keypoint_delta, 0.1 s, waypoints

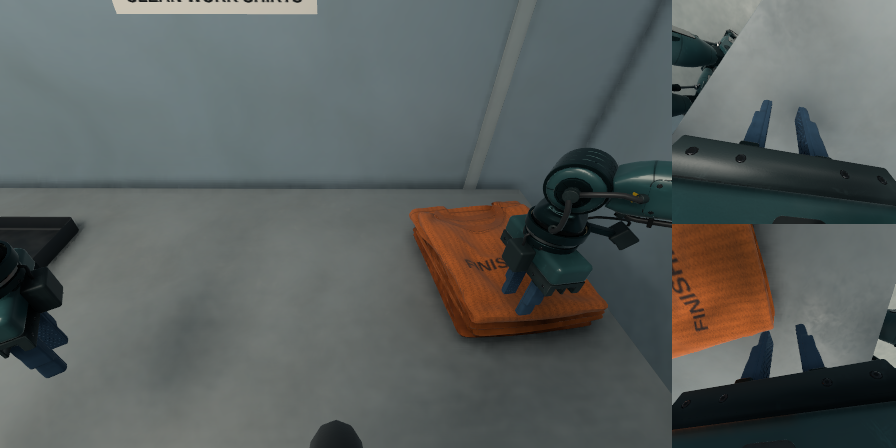R 280 413 317, 1 100 -1, 13 -2 -99, 30. L -340 373 204, 0 100 -1, -51 1 86, 30. Base. Head 0 40. Camera 1384, 0 64 77, 100 0 0

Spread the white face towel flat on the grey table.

R501500500 L500500499500500502500500502 B492541500 E500502
